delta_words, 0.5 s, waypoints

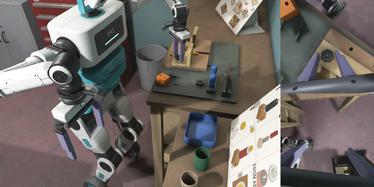R -206 606 511, 0 100 0, -49 0 -87, 128. L 152 791 1206, 0 100 -1, -43 0 90, 48. Base. Camera 1707, -5 65 76, 100 7 0

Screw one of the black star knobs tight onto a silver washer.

R right 0 L right 0 ccw 60 close 19 B500500500
